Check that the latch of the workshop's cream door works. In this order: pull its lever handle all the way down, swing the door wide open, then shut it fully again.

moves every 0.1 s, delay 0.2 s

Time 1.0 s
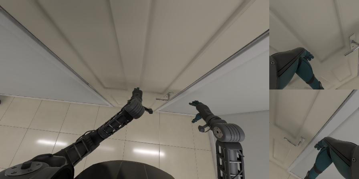C569 R591652265500600499511501599096t515488623i521606624m504606625r487607622e589625154 L501656290499600500489500401096t515512623i521394624m504394625r487393622e429646221

hold
B500503499
B500510495
B500520490
B500531484
B499541479
B498550475
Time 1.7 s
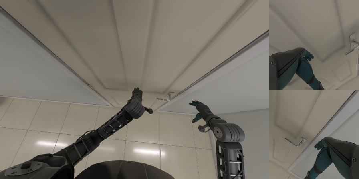C569 R591652265500600499511501599096t515488623i521606624m504606625r487607622e590625154 L502656290499600500489500401096t515512623i521394624m504394625r487393622e430646221

B497557472
B496564468
B495568466
B493571464
B490572464
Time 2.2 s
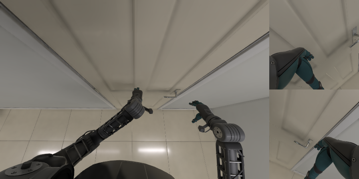C569 R591652265500600499511501599096t515488623i521606624m504606625r487607622e593625155 L502656290499600500489500401096t515512623i521394624m504394625r487393622e432646221

B488572463
B487570464
B486566466
B486561469
B486554472
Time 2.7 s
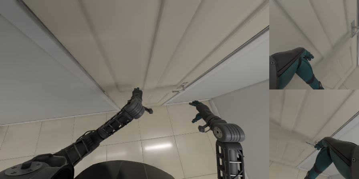C569 R591652265500600499511501599096t515488623i521606624m504606625r487607622e593625155 L501656290499600500489500401096t515512623i521394624m504394625r487393622e432646221

B486546476
B488538480
B491529485
B494518490
B497508495
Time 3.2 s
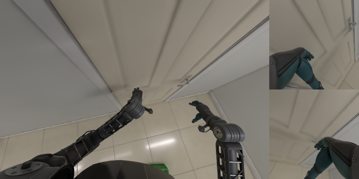C569 R591652265500600499511501599096t515488623i521606624m504606625r487607622e591625155 L501656289499600500489500401096t515512623i521394624m504394625r487393622e430645221

hold
hold
hold
hold
hold
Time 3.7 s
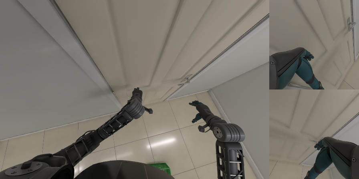C569 R591652265500600499511501599096t515488623i521606624m504606625r487607622e589625154 L501656290499600500489500401096t515512623i521394624m504394625r487393622e429646221

R500502500 L500502500
R500507500e500507500 L500507500e500507500
R500515500e500516500 L500515500e500516500
R500523500e500522500 L500523500e500522500
R500527500e498523499 L500527500e498523498
R500527500e498522498 L500527500e498522498
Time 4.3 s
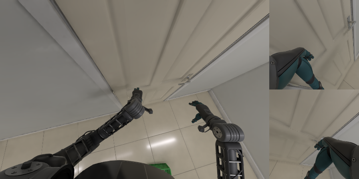C569 R591652265500600499511501599096t515488623i521606624m504606625r487607622e589623154 L501656290499600500489500401096t515512623i521394624m504394625r487393622e429644221

R500523499e499522499 L499524499e499522499
R500521500e500522500 L500521500e500522500
R500521500e500522500 L500522500e500522500
R500522500e500522500 L500521500e500522500
R500519500e501522501 L500519500e501522501
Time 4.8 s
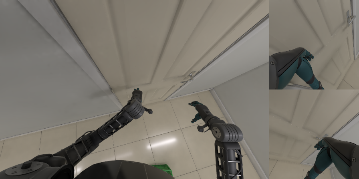C569 R591653265500600499511501599096t515488623i521606624m504606625r487607622e588624153 L501658289499600500489500401096t515512623i521394624m504394625r487393622e428644221

R500513500e503520502 L500513500e502520503
hold
hold
hold
hold
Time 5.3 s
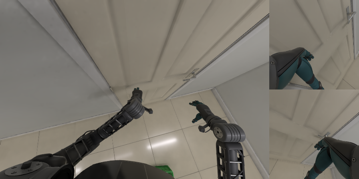C569 R591651265500600499511501599096t515488623i521606624m504606625r487607622e589625154 L501655289499600500489500401096t515512623i521394624m504394625r487393622e429646221

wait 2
Rt511507502i500505498m500502500
Rt543533499i502515493m500510498r500506498
Rt559563483i504530481m500524494r498514495
Rt545585463i505529479m500538483r496528485
Rt501586453i504523479m500534480r496529480
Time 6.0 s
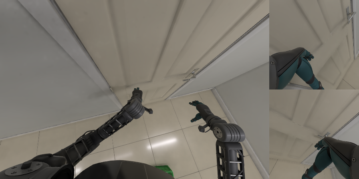C569 R591651265500600499511501599096t531497625i521611622m504610625r487608621e589625154 L501656289499600500489500401096t515512623i521394624m504394625r487393622e429645221

Rt483555467i502510489m501517488r497520484
Rt483524487i501504496m501508492r499507494
Rt491506498i500498502m500502498
Rt501500500i498477512m500487509r500492507
Rt502498502i497453511m500459516r502472513
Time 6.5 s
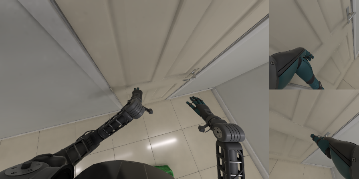C569 R591651265500600499511501599031t562600576i526640601m505650606r483641601e589625154 L501656289499600500489500401096t515512623i521394624m504394625r487393622e429645221

Rt501497503i497450502m500446510r503451509
Rt503496503i499465492m500451496r503449497
Rt501498502r502469493
Rt502498501
Ri500499499m500497498r500496498
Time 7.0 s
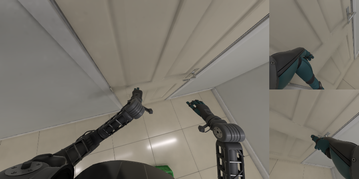C569 R591652265500600499511501599000t562598579i523586609m504596617r486592612e589625154 L501656289499600500489500401096t515512623i521394624m504394625r487393622e429645221

hold
R499500502
R496501506502498501500
R491502513504496503500e505501507
R485503521506495505500e508502511
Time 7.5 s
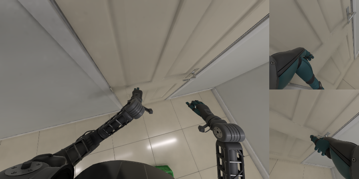C569 R591652266500600499511501599000t564596580i523581605m504584611r487579606e589625154 L501656289499600500489500401096t515512623i521394624m504394625r487393622e429645221

R479503529508493506500e512503517
R474503535509491507500e513504521
R469503538511490509500e516503524
R465503541512490510500e517502527
R462504541512489511500e520500530 L500500500
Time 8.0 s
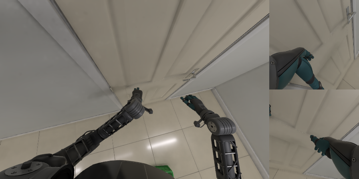C569 R582653277491599509501491600000t564596580i523581605m504584611r487579606e593626161 L501656289499600500489500401096t515512623i521394624m504394625r487393622e429645221

R462504541512489511500e521497533
R464506539512490511500e523495534
R468508537512492511500e523491535
R475511534511494510500e524488534
R484512530511495509500e524484533
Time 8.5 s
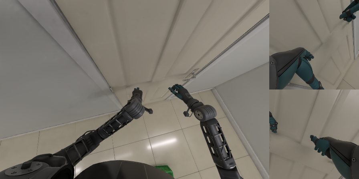C569 R563655299471592525487470595000t564596580i523581605m504584611r487579606e604626177 L501656289499600500489500401096t515512623i521394624m504394625r487393622e429646221

R494515526510497507500e523482531
R504518522510498504500e521479528
R513520519510500501500e519478526
R524520516509502499500
R534518513509504497500
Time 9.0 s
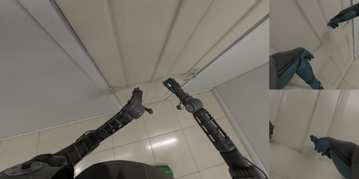C569 R557661314458582538485452586000t564596580i523581605m504584611r487579606e615618193 L501656289499600500489500401096t515512623i521394624m504394625r487393622e429645221

R544515511509506496500
R550512508509507495500e513478512
R555509506509507494500e513476511
R559504505509508493500e512477508
R556501502508507493500e509481505
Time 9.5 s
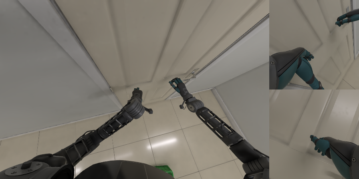C569 R575669321465577554488439578000t564596580i523581605m504584611r487579606e623606202 L501656289499600500489500401096t515512623i521394624m504394625r487393622e429645221

R552499500507507493500e508483503
R547496498507506494500e506485502
R539496497506506495500e505488500
R530496497504505496500e504491500
R520497499503503497500e502495500
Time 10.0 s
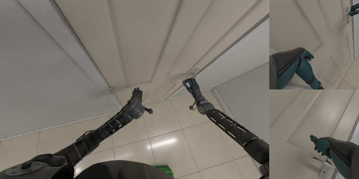C569 R603669322482571568489430570000t564596580i523581605m504584611r487579606e628596205 L501656289499600500489500401096t515512623i521394624m504394625r487393622e429646221

R510498500
R503500500
hold
hold
hold
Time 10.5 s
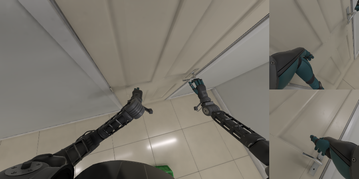C569 R613667322488568572489427567000t564596580i523581605m504584611r487579606e629594205 L501656289499600500489500401096t515512623i521394624m504394625r487393622e428645221

R499499507
R497498516500501500500
R495498528
R494500534501502500500
R495507534
R496515528501502500500
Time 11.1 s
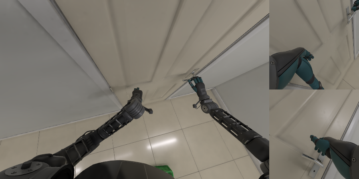C569 R612667327488568572490427567000t564596580i523581605m504584611r487579606e627597208 L501656289499600500489500401096t515512623i521394624m504394625r487393622e428645221

R497523517
R498527508
R500527502
R500521500
R500512500
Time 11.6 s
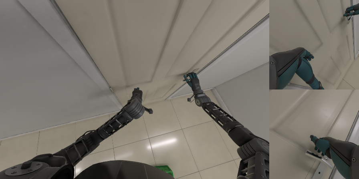C569 R610675339490567573491426567000t564596580i523581605m504584611r487579606e620607218 L501656289499600500489500401096t515512623i521394624m504394625r487393622e429646221

hold
hold
hold
hold
hold
R501500500
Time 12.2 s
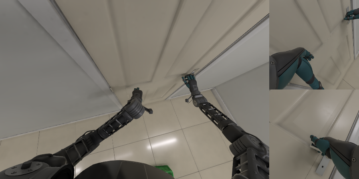C569 R610681339490567573491426567000t564596580i523581605m504584611r487579606e617610220 L501656289499600500489500401096t515512623i521394624m504394625r487393622e429645221

hold
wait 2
R500500502i499487493m500485492r501486492 L497503495
R499501504 L493507490
R498502505i499488492m500486492r501487492 L487512482
R498502505i500490491m500489490r500490490 L482516477e471500483
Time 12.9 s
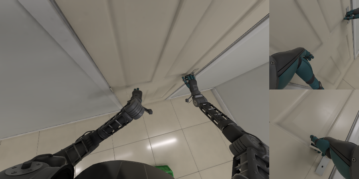C569 R611681340490567573491426567000t564596580i523573601m504576607r487571602e617610220 L501657288499600500489500401096t515512623i521394624m504394625r487393622e428646221

R499502505500500499500i500491491m500490490r500491490 L478520470e462497479
R499503504501500497500i500492490m501491489r500492489 L476524466e459494473
R501505503502500494500i500494490m501493489r501494489 L474525463e459490468
R503507502502500490500i500494490m500494489r501494489 L473526462e459487468
R505510502503500486500i500500501m500493488r500494489 L473525463e459484470
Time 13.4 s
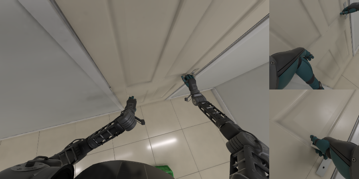C569 R610682342492567574489425566000t564596580i522558587m505559591r487555586e615611223 L491666275499600500489500401096t515512623i521394624m504394625r487393622e413645210

R506511502504500483500i500500499m500496493 L474525464e462481472
R508511502505500481500i500499499m500500499r500500499 L477522467e467481477
R509511503505501481500i500499498m500500499r500500499 L481519472e473482482
R510511503505501481500i500498497m500499498r500500498 L486514480e481486488
R510510504505500481500i500498496m500499497 L490510486e487490492
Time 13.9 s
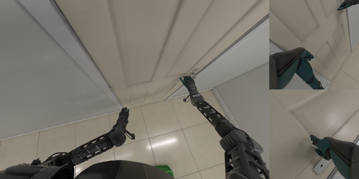C569 R614686343509562578469427561000t564596579i522555583m505552579r488549575e611614225 L478678257499600500489500401096t515512623i521394624m504394625r487393622e393636196

R510509505505500481500m500499497r500499498 L495505493e493495496
R510507505504500482500i500499497m500499496r500499497 L498502497e498498499
R508505505504501485500i500499497
R507504505503501487500m500500497 L500500501
R507504505503501489500m500500498r500500498
